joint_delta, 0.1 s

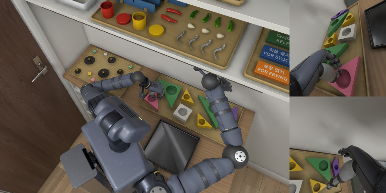R joints 92 11 -74 85 -125 94 -112, 601 27 1077, 0 0 -100, 100 0 0, 96, tips 15 -12 123, 21 106 124, 4 106 125, -13 107 122, -28 104 102. L joints -5 51 1 131 56 -73 2, 409 270 864, 0 -1 -100, -86 52 0, 6, tips 16 -38 122, 23 -59 124, 6 -60 123, -10 -40 63, -21 -39 57. Torso joints 666. Base. Camera 1 -294 2043, 26 44 -86, 84 -55 -3

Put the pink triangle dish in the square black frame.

Rt500500500 L489494494492488514492515t499509503i501494502m501495502r500500503l500500503 B500500500
